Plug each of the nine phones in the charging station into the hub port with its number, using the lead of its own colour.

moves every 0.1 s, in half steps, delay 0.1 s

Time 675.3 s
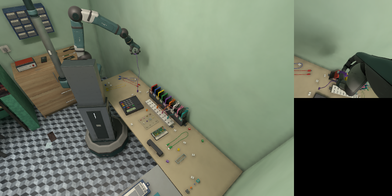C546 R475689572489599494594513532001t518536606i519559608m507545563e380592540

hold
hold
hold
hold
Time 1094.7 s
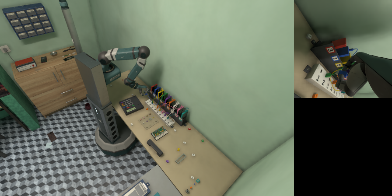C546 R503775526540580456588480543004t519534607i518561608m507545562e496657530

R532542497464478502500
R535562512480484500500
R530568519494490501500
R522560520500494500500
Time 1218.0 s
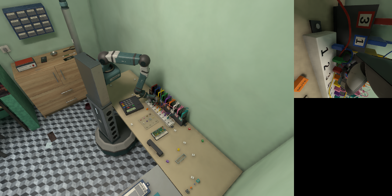C546 R527794511547559434580504560000t518542604i520550606m507543571e498672523

R490518501492496497500i505480485m500500497
R492518501494498499500m500500497
Rm500500497
Rm500500497
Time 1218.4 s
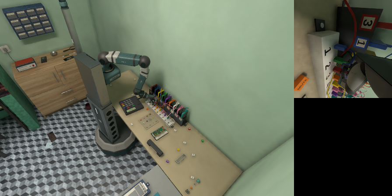C546 R527794511551554433578504562000t517542604i520550606m507544567e498675523

Rm500500497
Rt504519486
R496514498t503513492i503487491m500500501
R498512498t501498499i500503499m500500505
R500508498498500502500t500487502i498514502m500498506
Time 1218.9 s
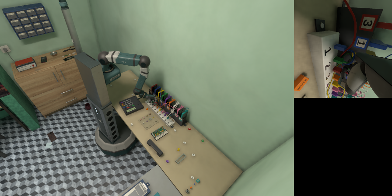C546 R527794511551554433578504562000t517542604i520550606m507544565e498674523

R500506500t500486503i497516502m499500508
R500502500t500488503i497517503
Rt500495501i498513502m499502505
R502498498i499504501m500501504
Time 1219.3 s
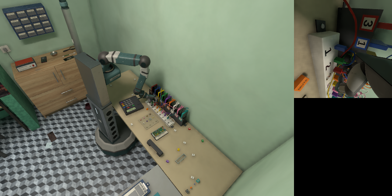C546 R527794511550555433578505562012t517528607i517567608m506543573e498674523

R502496500i500499500
R500494502
R498492504500500500500i500497499
R493490507500498500500m500500499
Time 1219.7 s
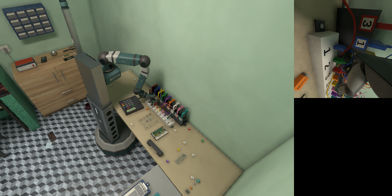C546 R526793511550554433578505563013t517528607i517567608m506544576e498674523

R489490507i500498500m500500498
R489492507i500499500
R490494505
hold
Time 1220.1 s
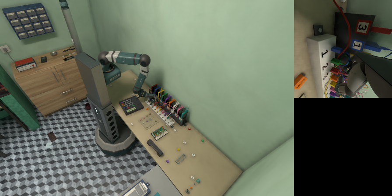C546 R524791513551555434577505564012t517528607i517566608m506544574e498672524

hold
R500500500
hold
R500496500
R496480502
R491460507500498500500
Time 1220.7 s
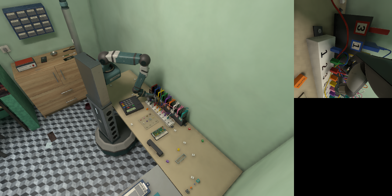C546 R524790513551555434577505564012t517528607i517566608m506544574e498671524

R483446508504502504500
R475440509513506507500
R463434508528516513500
R453434511538524520500
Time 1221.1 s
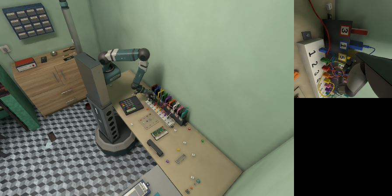C546 R519779515547561436579503562012t517528607i517566608m506544574e497659525

R448446522545528523500
R447464534545530525500
R453482547543528528500
R454496557541526530500
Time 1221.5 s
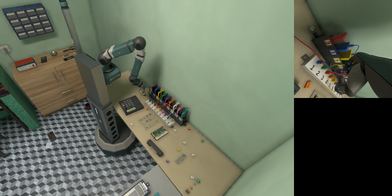C546 R507769522523586454590500544012t517528607i517566608m506544574e489637527

R454502563537526530500
R456504563535528530500
R457504565532528533500
R455504565528528533500
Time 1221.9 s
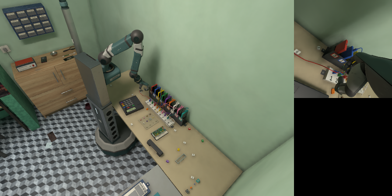C546 R496770536495597478596511526012t517528607i517566608m506544574e484628535

R455504567523530532500
R457508571521530526500
R462524576521528512500
R466540580524528496500
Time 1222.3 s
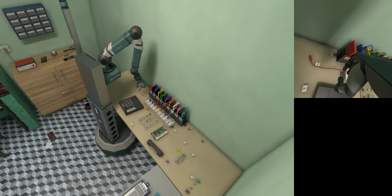C546 R486772551472596499596527509012t517528607i517566608m506544574e481625545

R474550579528526483500
R478554577532522479500
R479556573534520478500
R483558564536518478500
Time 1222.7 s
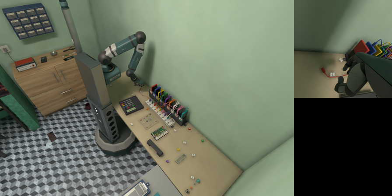C546 R481783569485596523599516496012t517528607i517566608m506544574e489642562

R491562545534516478500
R499562528528512479500
R502548516520508484500
R501532508513506489500
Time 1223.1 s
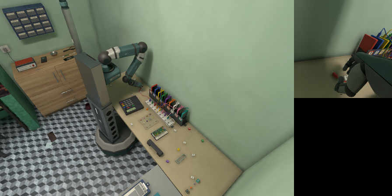C546 R481796579504589546599502487012t517528607i517566608m506544574e492675574

R502520504507504493500
R502510502504502498500
hold
hold
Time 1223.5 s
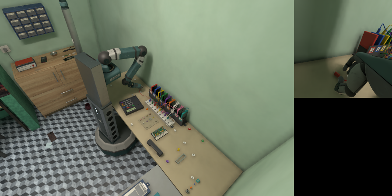C546 R481799579507587549599500485012t517528607i517566608m506544574e491680575

R500500500
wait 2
R507516513492488499500t500502499i500498499
R515532529482478500500t500507497i501494497m500500498
R515536531480476502500t500503499i500497499m500500499
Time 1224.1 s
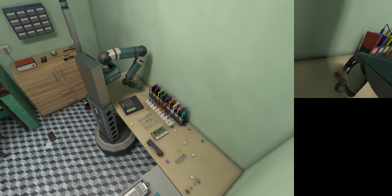C546 R482803582503590544600499494008t517530606i518564607m506544574e490680577

R510528523484480502500t501507498i501494498m500500498
R505514514492488501500t500499501i500500501m500500501
Rt501504499i501495499m500500499
Rt500497502i500503502m500500502
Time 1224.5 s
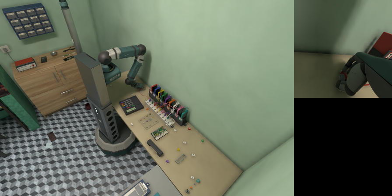C546 R484807585499593537600500503003t518534605i518560606m506543573e489679579

R500500498500500500500
Ri499504502m499494503
R500500500
Rm500494503
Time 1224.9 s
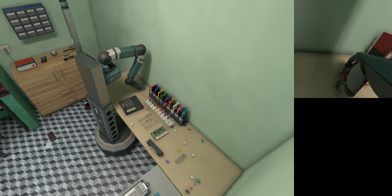C546 R484807585499593537600500503005t518532607i518563608m506540576e489679579

Rm500496505
Rm500497506
Rm500498506
Rm500498506
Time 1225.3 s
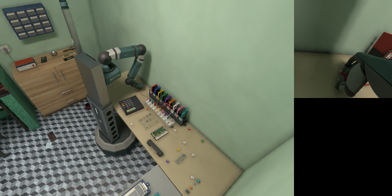C546 R484807585499593537600500503002t518531607i518563608m506535581e489679579

hold
hold
hold
R502508500
R506516497500502500500
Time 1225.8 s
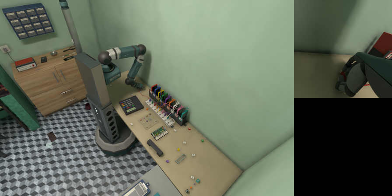C546 R484807585499593537600500503002t518531607i518563608m506533587e489679579

R508514495
R509514493500504500500
R510514495m500501502
R510510497500502500500m500502505
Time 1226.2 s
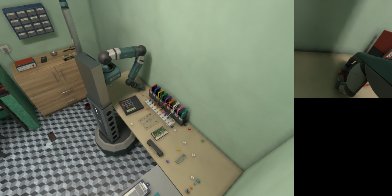C546 R486809584500593538600499502001t518531607i518563608m506532584e490681578

R506510497m499503508
Rm499504510
Rm499504511
hold
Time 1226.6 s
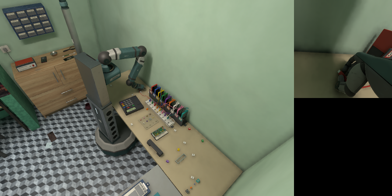C546 R487809583501593537600499501002t519531607i518563608m505534588e491681576

Rm501499503
Rm501503490
Rt499503498i500496498m501509483
R496506500t499504498m501507484
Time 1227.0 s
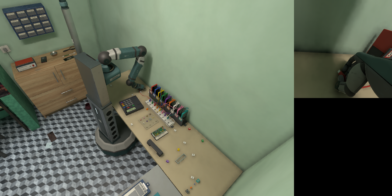C546 R487810584500593537600499501004t519531607i518563608m506536585e490682577

R496502498t500504498i501496498
R494500497t500503499m500500497
Rt500503499i500497499m500500497
Rt500503499i500497499m500500497
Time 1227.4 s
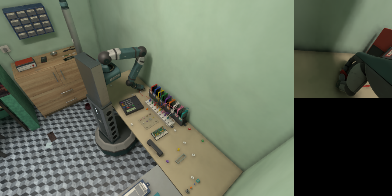C546 R486810583500593537600499501001t518535605i519559606m507542573e490683577

Rt500504499i500496499m500500497
Rt500502500i500498500m500500497
Rm500500497
Rt500501500m500500497
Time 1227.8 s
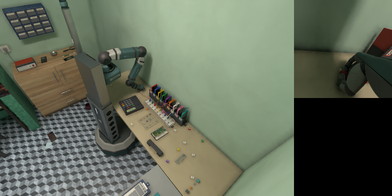C546 R486810583500593537600499501000t518537605i519557606m507542569e490683577

Ri500499500m500501498
Rt500501500m500502500
Rt501504499i501497499
R498498500t501507497i501494497m500501499
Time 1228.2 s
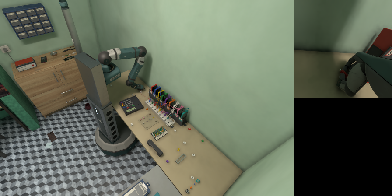C546 R486810583500593537600499501000t518537605i519558607m507543566e490683577

R488490505500498500500m500501498
R479482510502494500500t501507497i501493497
R467486515502492500500m500501498
R460496520504492502500m500501498
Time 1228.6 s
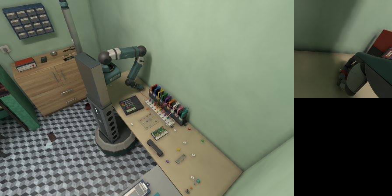C546 R484808584500593538600499503000t518538605i519557606m507544565e489681579

R456500523506490501500
R454500523504490502500
R458500522504490502500
R464502522506490499500
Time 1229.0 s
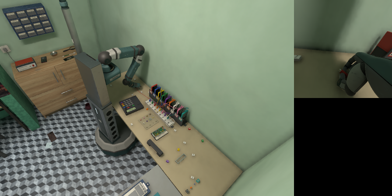C546 R473807589496591541599500511000t518538605i519556607m507545563e483685588

R470504519506492499500
R474504519504492502500
R474504519504492502500
R476504519504492502500
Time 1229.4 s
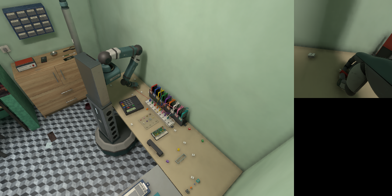C546 R468808593493590543599500516000t518538605i519556607m507545563e480687592

R478504518504492502500
R480504516504494502500
R487502509
R494500503502498500500
